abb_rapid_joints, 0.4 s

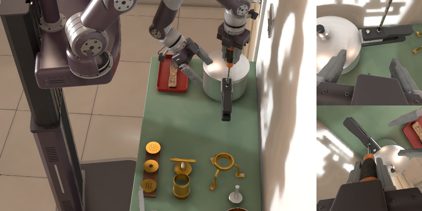R joints -15 40 25 73 0 42 148, 513 -71 295, 0 0 -100, -73 68 0, 30. L joints -29 69 11 119 1 -66 0, 435 -12 176, 65 -35 -67, -47 -88 -1, 93. Torso joints 969. Base. Camera 185 -1315 1534, 4 65 -76, 100 -9 -2
T_ROB_R: MoveAbsJ [-14.7,40.1,25.4,72.8,-0.3,41.9,147.8], vmax, fine, tool0;
T_ROB_R: g_MoveTo 30.1;
T_ROB_L: MoveAbsJ [-28.6,68.7,10.6,118.9,0.6,-65.9,-0.3], vmax, fine, tool0;
T_ROB_L: g_MoveTo 92.8;
Set_torso [969.0];
Set_base [0.0,0.0,0.0];

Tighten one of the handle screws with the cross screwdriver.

T_ROB_R: MoveAbsJ [-14.7,39.4,25.3,73.2,-0.1,42.0,146.4], vmax, fine, tool0;
T_ROB_R: g_MoveTo 20.8;
Set_base [0.1,0.0,0.0];
